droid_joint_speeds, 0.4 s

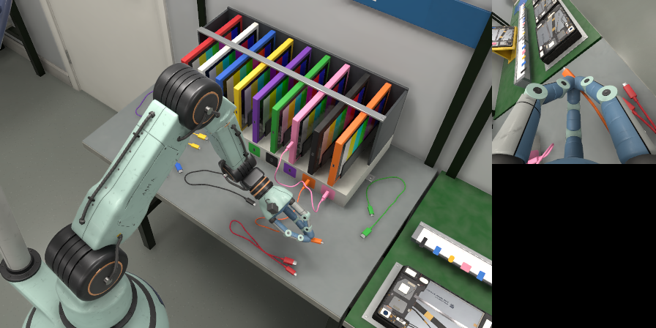R joints 4 41 116 95 -65 141, 400 -259 114, -3 -91 -42, -38 40 -83, 0, tips 0 -6 147, 4 4 149, -8 4 146. Torso joints 281. Base. Camera -185 -526 1205, 48 38 -79, 61 -79 -1

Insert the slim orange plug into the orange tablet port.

[-0.08, 0.11, 0.07, -0.38, -0.29, -0.21, 1.00, 0.000, 0.000, 0.000, 0.000, 0.000, 0.000, 0.000, 0.000, 0.000, 0.000, 0.000, 0.000, 0.000]
